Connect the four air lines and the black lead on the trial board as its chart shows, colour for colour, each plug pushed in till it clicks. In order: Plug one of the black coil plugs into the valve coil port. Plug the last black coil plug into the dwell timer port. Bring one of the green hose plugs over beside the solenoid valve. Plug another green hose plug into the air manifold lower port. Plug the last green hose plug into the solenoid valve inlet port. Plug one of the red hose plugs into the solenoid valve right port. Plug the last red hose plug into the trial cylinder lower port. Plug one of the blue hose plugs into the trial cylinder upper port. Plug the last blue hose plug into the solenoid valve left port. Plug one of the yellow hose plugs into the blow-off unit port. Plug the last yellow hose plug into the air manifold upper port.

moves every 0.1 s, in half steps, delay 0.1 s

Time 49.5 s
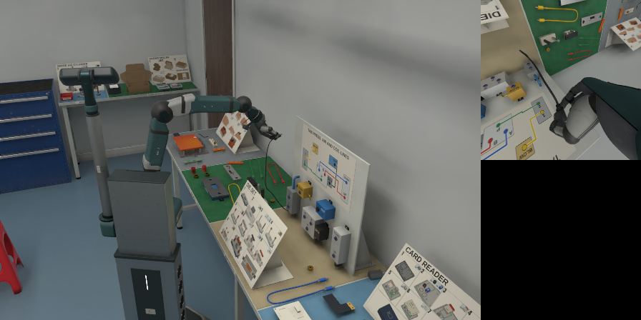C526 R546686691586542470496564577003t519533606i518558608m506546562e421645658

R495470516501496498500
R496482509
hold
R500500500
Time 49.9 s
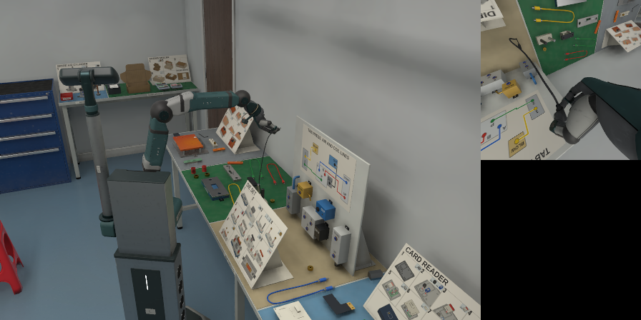C526 R545681693587541472495563577003t519533606i518558608m506546562e420645658

hold
hold
hold
hold
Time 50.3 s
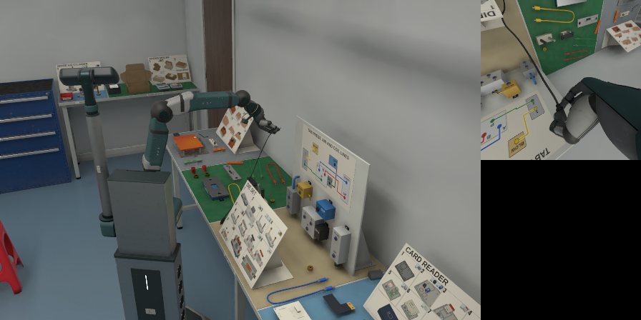C526 R545682693587541472495563577003t519533606i518558608m506546562e420645658

hold
hold
hold
hold
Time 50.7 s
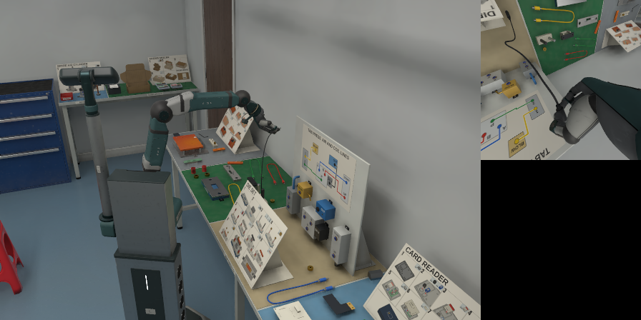C526 R545682693587541472495563577003t519533606i518558608m506546562e420645658

hold
hold
hold
hold
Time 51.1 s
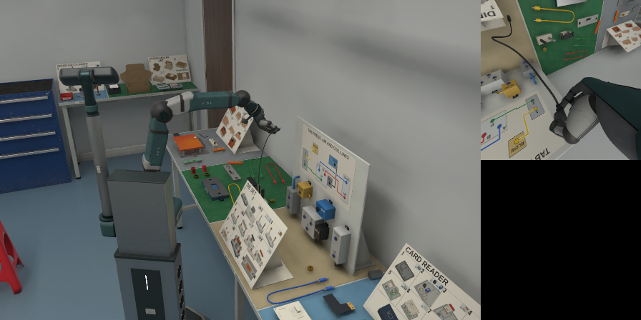C526 R545682693587541472495563577003t519533606i518558608m506546562e420645658

hold
hold
hold
hold
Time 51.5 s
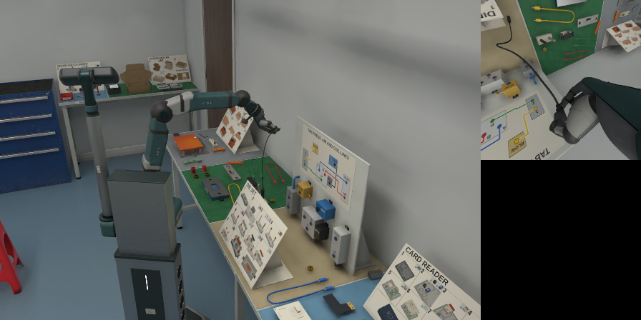C526 R545682693587541472495563577003t519533606i518558608m506546562e420645658

hold
hold
hold
hold
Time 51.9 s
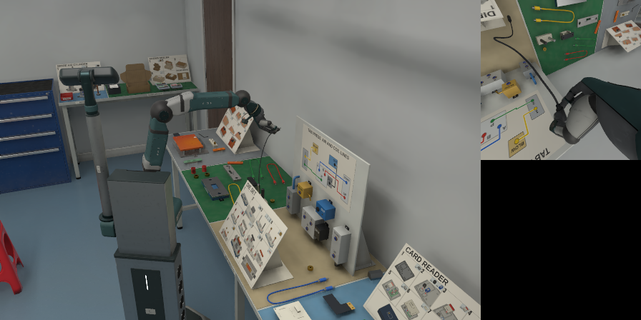C526 R545682693587541472495563577003t519533606i518558608m506546562e420645658

hold
Rt499510495
hold
hold
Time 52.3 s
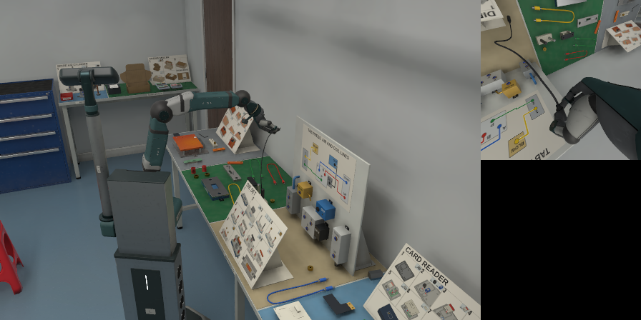C526 R545682693587541472495563577003t518534606i518558608m506546562e420645658

hold
hold
hold
hold
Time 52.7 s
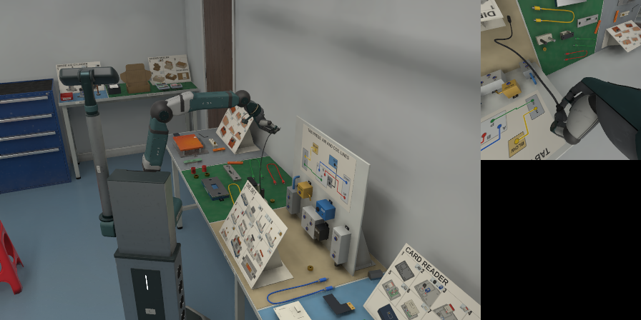C526 R545682693587541472495563577003t517534606i518558608m506546562e420645658

hold
R508486503502502497500
R515468506506504495500
R521452508510506490500
R527442507509504487500
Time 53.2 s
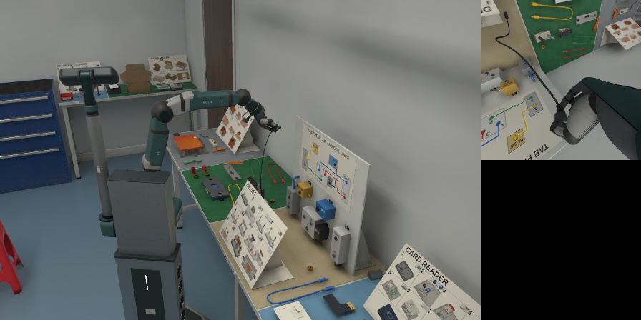C526 R548677694587540471498561579003t517534606i518558608m506546562e422645658

R528446498497496483500
R528458488486488482500
R520484480475482487500
R509510474466478492500
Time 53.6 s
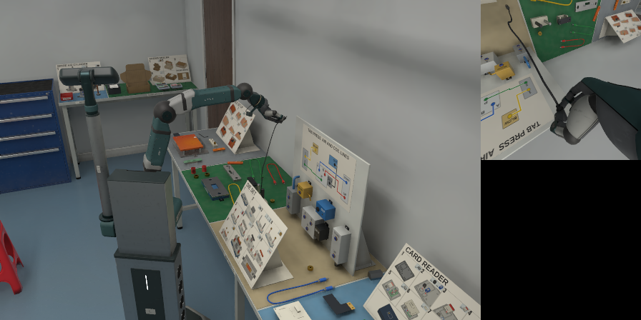C526 R554667693592528474502564577003t517534606i518558608m506546562e424645659

R500528476465476497500
R495536479466476500500
R487550488469478505500
R476560500477482511500
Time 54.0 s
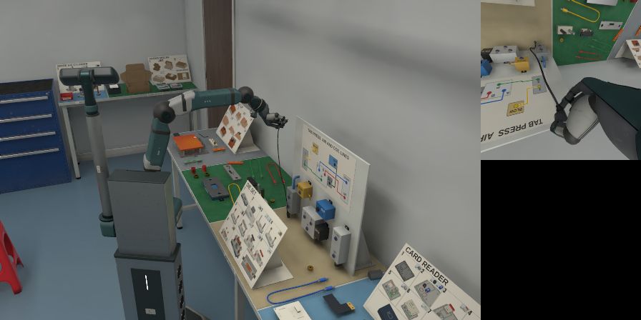C526 R553673689596521485491582557003t517534606i518558608m506546562e422645658

R464560518495494514500
R456556537510506517500t501511495
R452548549521516518500t502513494i503486491
R451544551526522519500t502516492i503485489
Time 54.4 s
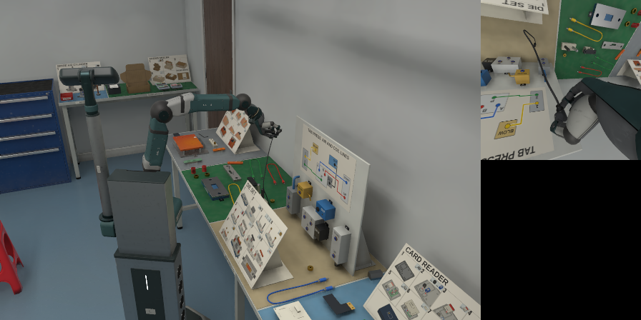C526 R545686694594531487481581556003t518534606i518558608m506546562e419644658

R450548548526522519500t502518491i504483488
R452556542523520517500t502520489i504481486
R459568522512510511500t502522487i504479484
R470578500501502506500
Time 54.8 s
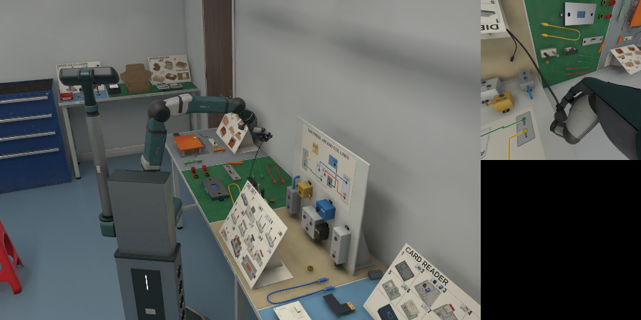C526 R535698703587545480482567572003t518534606i519558608m506546562e416644658

R483580480492494501500t502520489i504480486
R495578466486490499500t502516492i503484489m500500499
R502578460486492502500t501512494i502487491
R503578458487498508500t501509496i502489493
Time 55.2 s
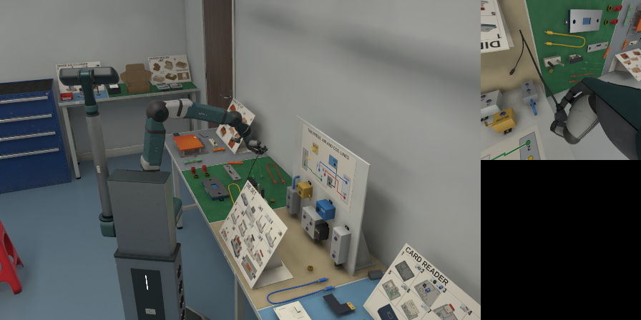C526 R532713699587545481479571568003t518534606i519558608m506546562e416644657

R506576458491502513500
R509576457491506516500m500500501
R511574458494510518500t502509496
R515574456494512518500
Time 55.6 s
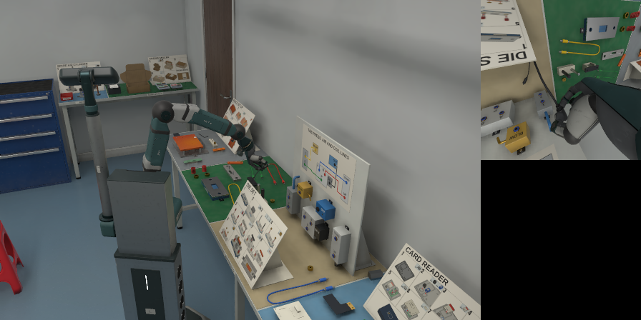C526 R534732688582551475473574562003t517534606i519558608m506546562e426646660

R523568452495510516500
R531564448495510514500
R538558444495510511500
R544552443494508508500t502511495
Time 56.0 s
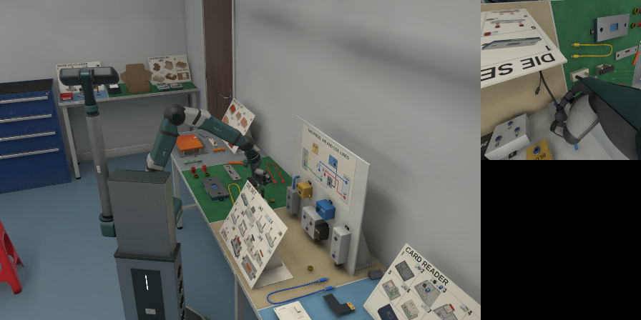C526 R539747678574559467469573562003t518534606i519558608m506546562e438650661

R548546441495506506500t502513494i502486491
R549542439496504502500t502515492i502484489
R550540435496504499500t502518491i503483488
R548536434496504499500t503520489i504481486
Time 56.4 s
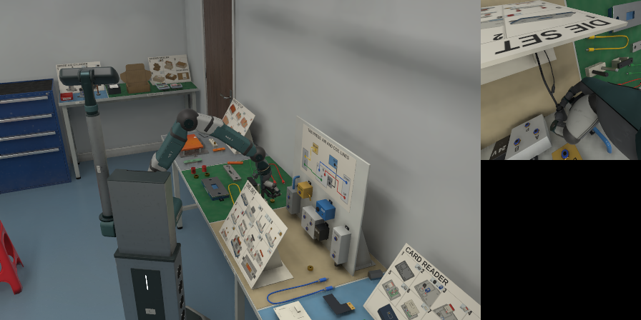C526 R549757665570561462469574560003t518534606i520558608m506546562e451657659

R548536434496504499500t503521487i504479484
R548538434496502499500
R544540433496502499500t503521488
R542542432497502498500
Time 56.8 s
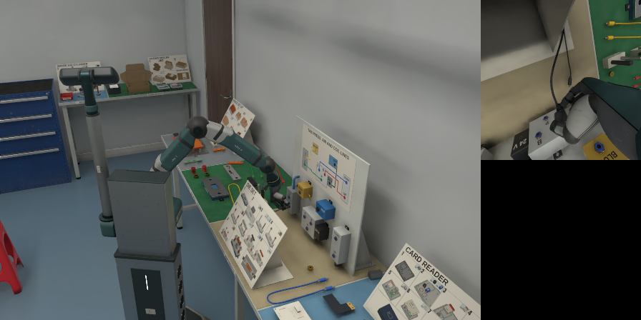C526 R559765651569559458470575559002t519534606i518558608m506546562e461664655

R538546434495502496500
R535552439
R529554450496502499500
R526552462
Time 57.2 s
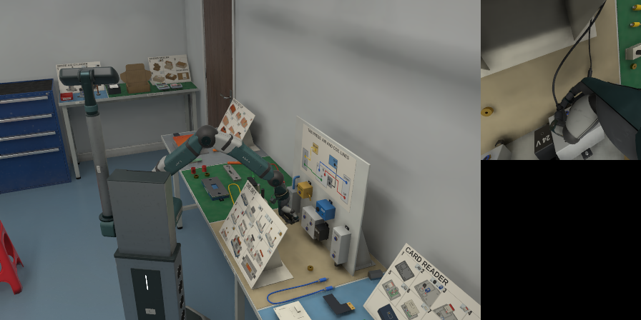C526 R568776638569558455472577557002t519534606i518558608m506546562e470674650

R518544476
R510534490t502519489i505481486
R504518498t501515492i504484489
Rt501511495i503488492m500500499
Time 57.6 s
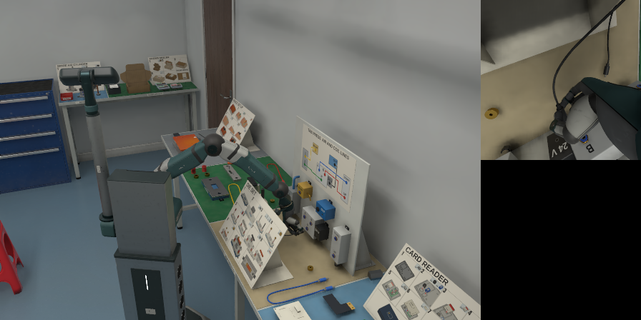C526 R571784633568557455472578556002t519534606i518558608m506546562e474679648

R500500500t500509497i502490494
hold
R501500498t500509496m500500501
R508500493499500502500
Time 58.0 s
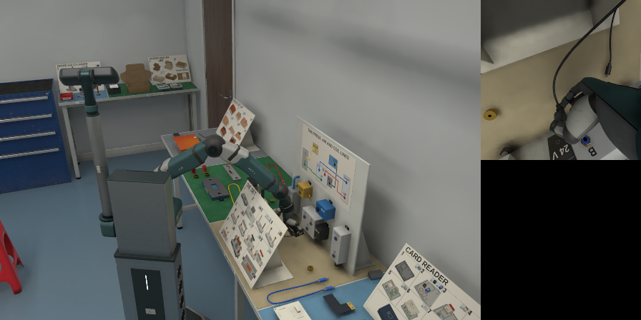C526 R571785633568557455472578556003t518534606i518558608m506546561e474679648

R516500485500502503500
R525500479501502506500
R533502479500502507500
R535502486501502506500
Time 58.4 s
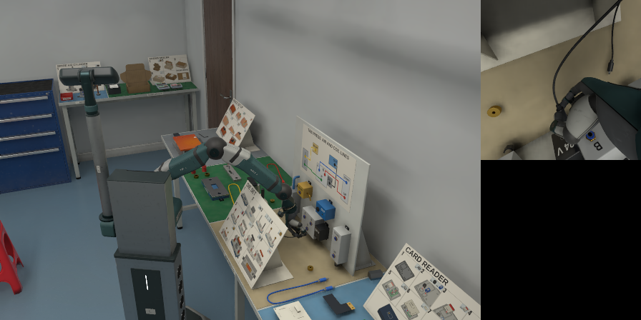C526 R575785630566559454471577556003t518534606i518558608m506546563e478685646

R535500493
R528500498
R520500503500498500500
R510500503
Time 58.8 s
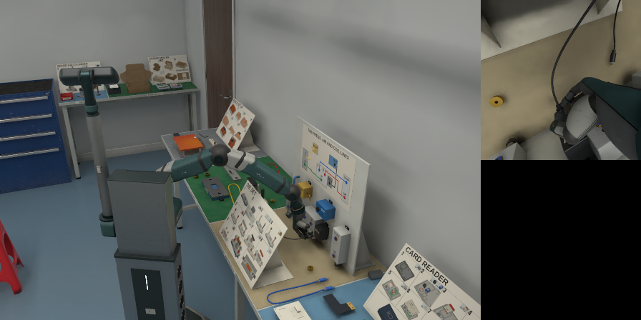C526 R582785629565561454469576557003t518534606i518558608m506546563e481691646

hold
hold
hold
hold
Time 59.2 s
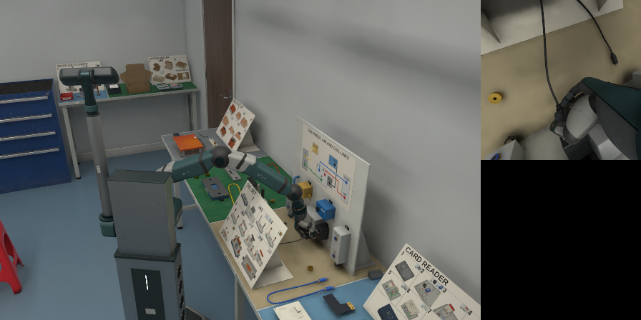C526 R583785629565561454469576557003t518534606i518558608m506546563e481691646

hold
hold
hold
hold
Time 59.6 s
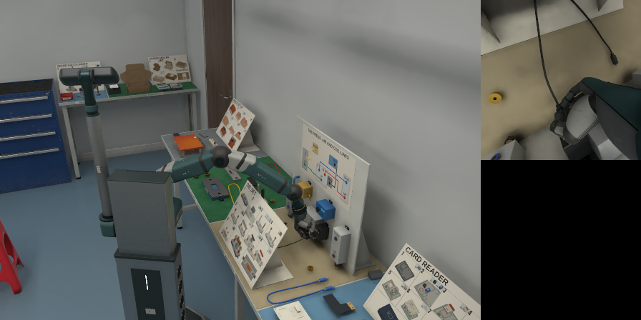C526 R583785629565561454469576557003t518534606i518558608m506546563e481691646

hold
R502496501
hold
R504496501
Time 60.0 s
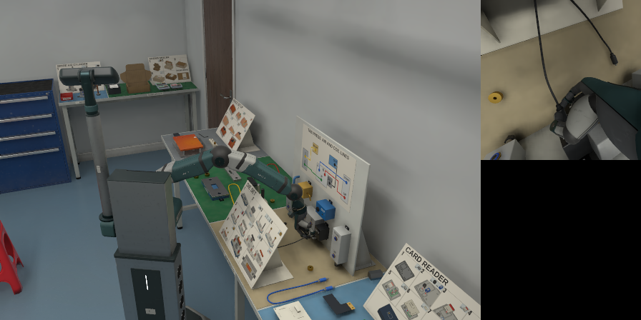C526 R583785629565561454469576557003t518534606i518558608m506546563e481691646

R506498502
R506500502
R506500502
R506498502
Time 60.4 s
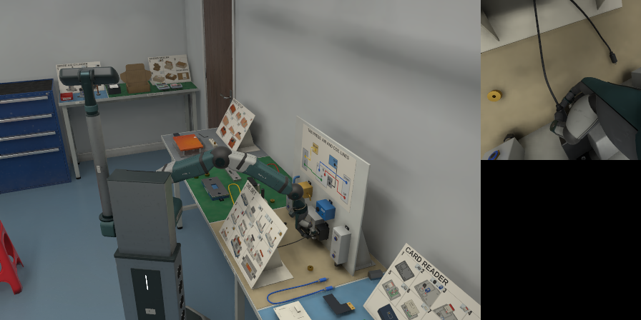C526 R584785629565561454469576557003t518534606i518558608m506546563e482692646

R506498502t501512495i503487492
Rt501514493i503485490
Rt502516492i504483488
Rt502518490i504482487
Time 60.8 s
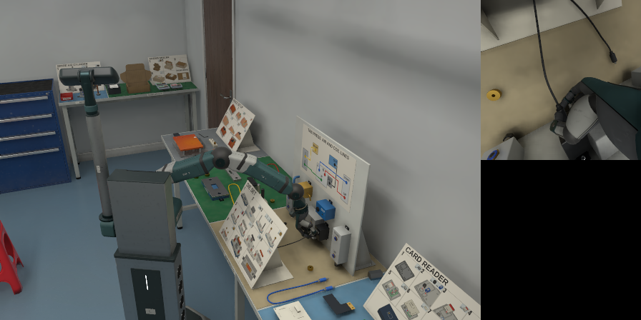C526 R584785629565561454469576557003t518534606i519558608m506546563e482693646

Rt502520489i504480485
Rt502521488i504479484
R504500501
R506500502
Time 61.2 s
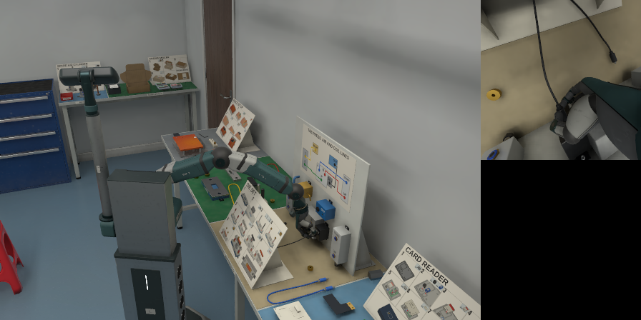C526 R584785629565561454469576557003t518534606i519558608m506546563e482693646

R506500502
R508500503
R508500503
hold
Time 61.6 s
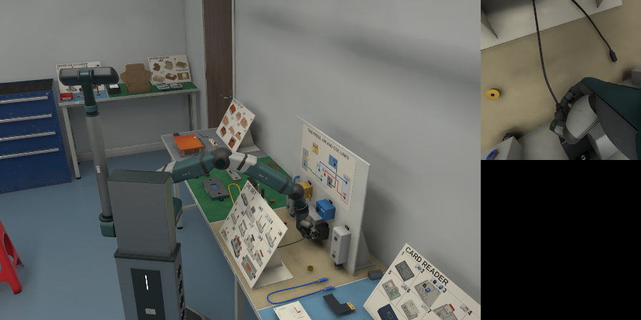C526 R585785630565561454469576557002t519534606i519558608m506546563e483693646

R508498503500498500500
hold
hold
hold
R510500503
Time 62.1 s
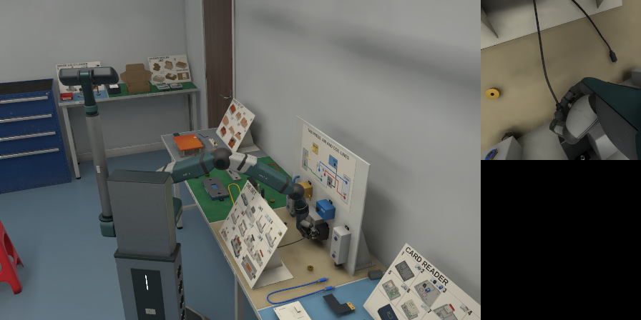C526 R585785630565561454468576556002t519535606i519558608m506546563e483694646

R512500504
R516498505
R516496505
R518496503
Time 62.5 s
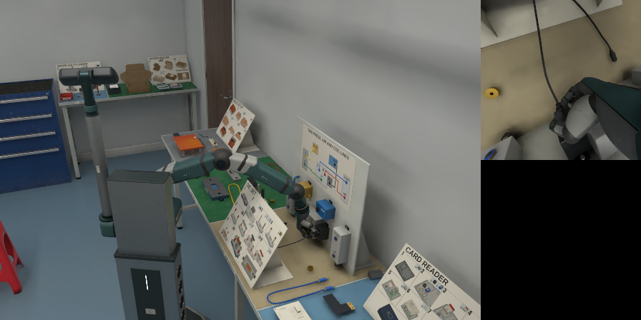C526 R586785630565561455468576556002t520535606i519558607m506546563e483695647

R516496502
hold
Rt501521487i504479486
hold
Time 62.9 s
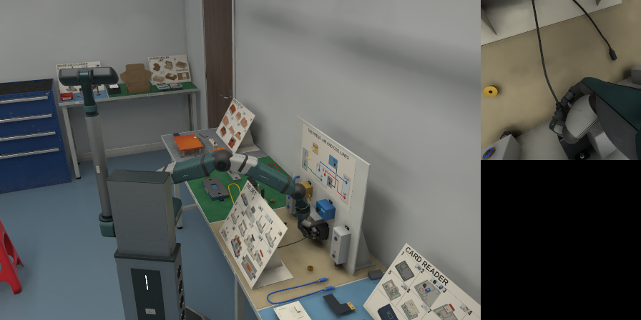C526 R587785630565561455468576556002t520535605i519558607m506546563e484696647

R516496499
hold
R513496502
R510496503
R506498502
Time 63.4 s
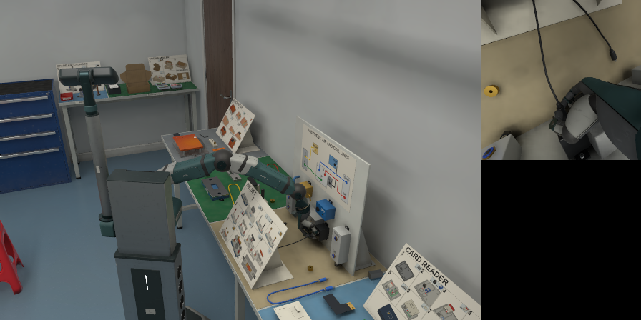C526 R587785630565561455468576556002t520535605i518558608m506546563e484696647

R502500501
R497500500
hold
hold
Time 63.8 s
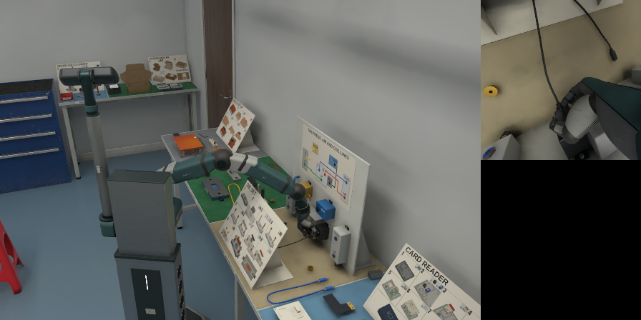C526 R586785630565561455468576556002t520535606i518558608m506546563e483695647

R499502502t501516491i504484490
Rt500506497i501494497
Rt500499500i500501500
Rt500497500i500503500
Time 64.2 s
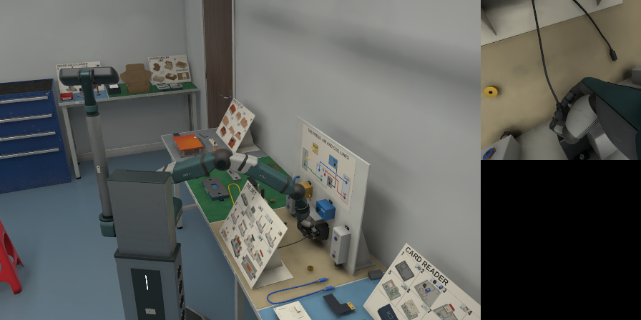C526 R586785630565561455468576556003t520534606i518558608m506546563e483695647

Rt500495500i499505500
Rt498492500i499508499m500499505
Rt497492501m500499506
Rt498497501i500503500m500500506
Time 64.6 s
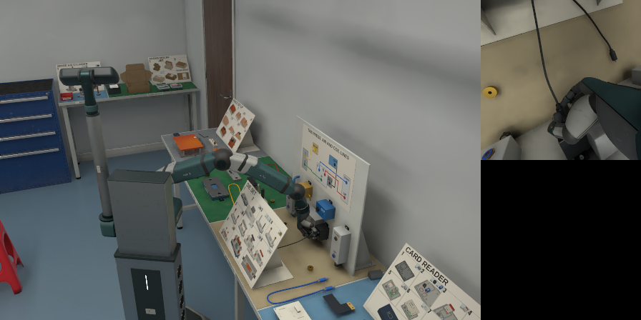C526 R586785631565561455468576556012t519528606i517565608m506545565e483695647

Rt499501500m500500506
Rm500499505
R494496501m500499504
R474482508
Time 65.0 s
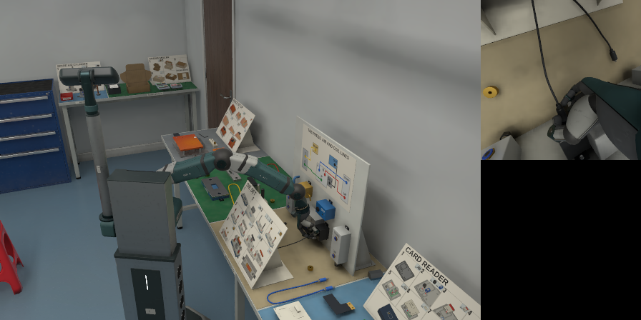C526 R586785630565561454468576556014t517527606i518567608m506544572e483694647

R452462515502502501500m500500501
R441438506504512501500m500500501
R444420489508524503500
R458410467511536505500
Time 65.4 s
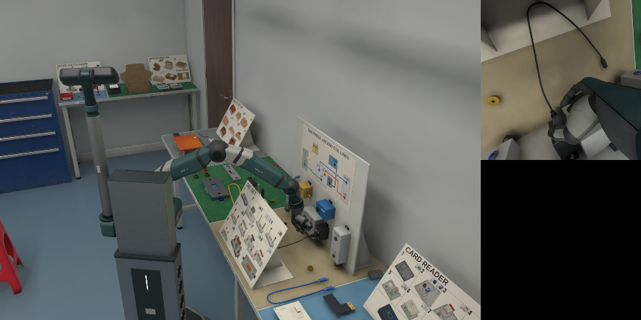C526 R576776632562562452472575560013t517528606i518567608m506544574e474679647

R471408452512544507500
R478406445512546507500
R478404442512546504500
R478406439510546503500
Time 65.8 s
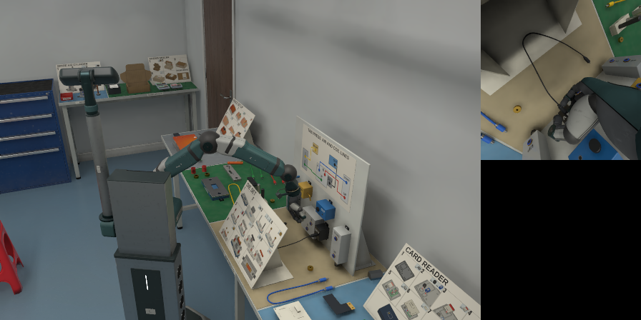C526 R570759623546568442487569571013t517527606i518567608m506544574e469673645

R476408441509544501500
R478418449507538500500
R481434459507530500500
R489462475504518501500
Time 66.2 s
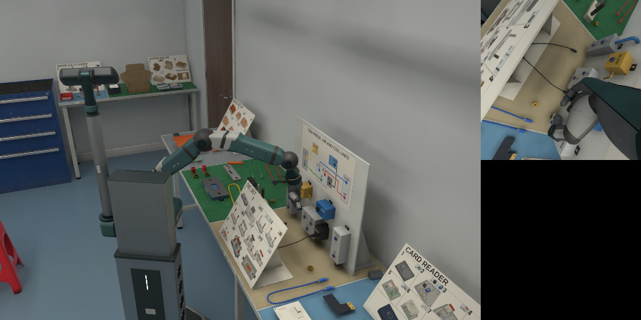C526 R564740611526572436510564576013t517527606i518567608m506544574e465669640

R495488489
hold
hold
B500500500
